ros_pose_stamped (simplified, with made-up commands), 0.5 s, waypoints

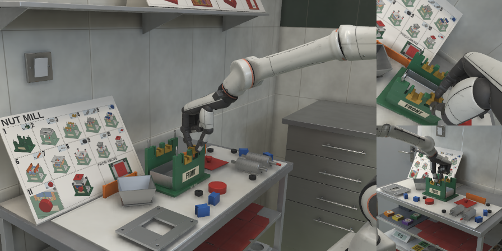R 623 90 142, 9 4 -99, 99 13 10, 0, tips 21 52 176, 23 83 177, 9 64 89, -14 61 80, -31 59 72. Base. Camera -190 907 530, 69 -67 -27, -69 -72 2
pose: {position: {x: 0.6226, y: 0.0898, z: 0.1422}, orientation: {x: 0.657, y: 0.753, z: 0.045, w: 0.023}}
gripper: {position: 0.0002}
thumb: {thumb_x: 0.0211, thumb_y: 0.0520, thumb_z: 0.1757}
index: {index_x: 0.0225, index_y: 0.0833, index_z: 0.1772}
middle: {middle_x: 0.0093, middle_y: 0.0636, middle_z: 0.0890}
ring: {ring_x: -0.0140, ring_y: 0.0607, ring_z: 0.0796}
little: {little_x: -0.0311, little_y: 0.0595, little_z: 0.0720}
base: {forward: 0.0000, left: 0.0000, turn_left: 0.000}

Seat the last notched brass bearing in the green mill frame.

pose: {position: {x: 0.6228, y: 0.0893, z: 0.1227}, orientation: {x: 0.656, y: 0.752, z: 0.049, w: 0.028}}
gripper: {position: 0.0000}
thumb: {thumb_x: 0.0224, thumb_y: 0.0665, thumb_z: 0.1708}
index: {index_x: 0.0248, index_y: 0.0685, index_z: 0.1722}
middle: {middle_x: 0.0092, middle_y: 0.0631, middle_z: 0.0895}
ring: {ring_x: -0.0144, ring_y: 0.0608, ring_z: 0.0795}
little: {little_x: -0.0304, little_y: 0.0591, little_z: 0.0723}
base: {forward: -0.0001, left: -0.0003, turn_left: 0.000}
